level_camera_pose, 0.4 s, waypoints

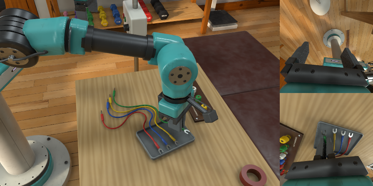R 98 516 430, 8 99 -7, -59 -1 -81, 5. L -211 425 929, 0 100 0, -23 0 -97, 94. Camera 562, 0 68 73, 100 1 0
R525629357508599493441499419005 L447606482500600500477500403094

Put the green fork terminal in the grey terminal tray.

R525635357509599493441499419020
